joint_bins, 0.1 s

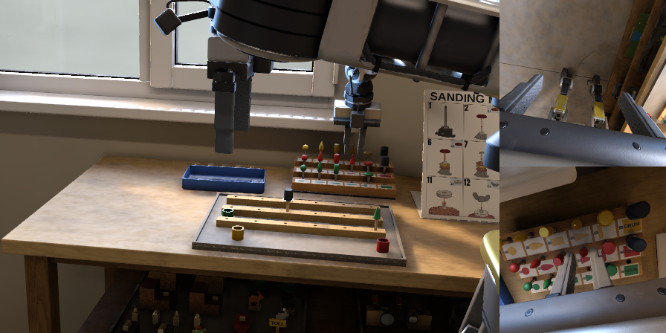R joints 46 93 -82 59 -77 54 -128, 237 -741 98, 1 -20 -98, -100 -5 0, 21. L joints 101 27 -86 104 -79 96 -102, 399 64 314, 0 0 -100, 0 -100 0, 110. Torso joints 461. Base. Camera 259 846 502, 14 -95 -28, -99 -16 4

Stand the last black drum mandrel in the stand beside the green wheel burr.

127 133 130 147 116 125 140 70 128 128 128 128 128 128 128 255 128 128 128 128
